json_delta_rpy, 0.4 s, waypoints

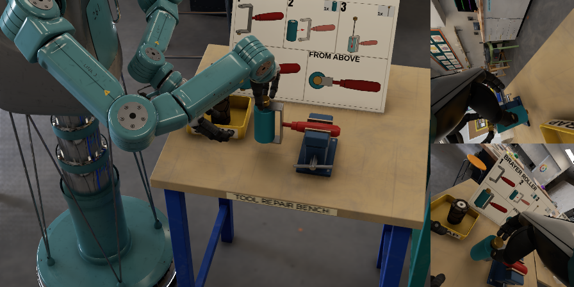R 510 -160 170, 0 -1 -100, 37 93 -1, 33, tips 15 23 124, 24 71 125, 6 71 125. L 406 -191 119, 72 24 -65, -31 95 0, 66, tips 15 -6 124, 21 -87 126, 4 -88 126. Base. Camera 494 -1429 1245, -6 72 -69, 100 4 -5

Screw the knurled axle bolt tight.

{"right": {"position": {"x": 1.0, "y": 1.3, "z": -2.4}, "rotation": {"roll": 0.2, "pitch": -0.1, "yaw": 52.1}, "grip": 0.22, "thumb": {"thumb_x": 0.0, "thumb_y": 8.8, "thumb_z": 0.1}, "index": {"index_x": 0.0, "index_y": -7.4, "index_z": 0.0}, "middle": {"middle_x": 0.7, "middle_y": -8.5, "middle_z": -0.1}}, "left": {"position": {"x": 0.1, "y": 0.1, "z": 0.1}, "thumb": {"thumb_x": 0.2, "thumb_y": -0.1, "thumb_z": 0.0}, "index": {"index_x": -0.1, "index_y": -0.9, "index_z": 0.0}, "middle": {"middle_x": 0.0, "middle_y": -0.2, "middle_z": 0.0}}, "base": {"forward": 0.1, "left": -0.2, "turn_left": 0.0}}
